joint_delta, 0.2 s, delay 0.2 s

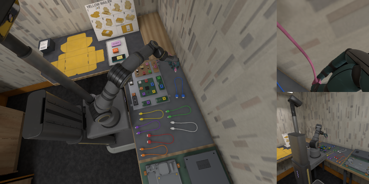R joints -17 39 28 84 100 -71 -89, 563 189 173, 16 -38 -91, 91 -31 28, 3, tips 12 29 105, 13 51 106, 6 37 56. Torso joints 530. Base. Camera 307 -238 903, -2 41 -91, 97 -22 -12

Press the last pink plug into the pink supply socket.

R435466515493531406702497t501508498i501493498m500500500 B500500500
